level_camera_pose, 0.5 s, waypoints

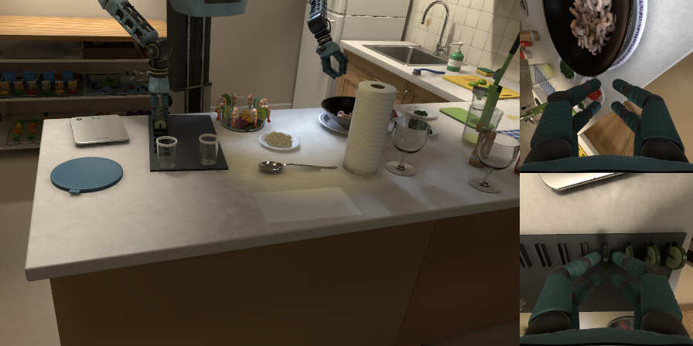R -293 586 1464, 0 100 1, -22 -1 98, 14, tips 18 -15 131, 19 15 131, -19 15 131, -19 -15 131. L 376 495 1850, 49 81 -32, -66 58 47, 15, tips 19 16 131, 19 -15 131, -19 -16 131, -19 15 131. Base. Camera 1570, 4 47 88, 100 -9 0
R427646616500600501478499598014t500500500i500500500m500500500r500500500 L594624713549581468434558547015t500500500i500500500m500500500r500500500 B500500500

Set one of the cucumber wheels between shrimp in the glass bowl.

R428654616500600500478500598014
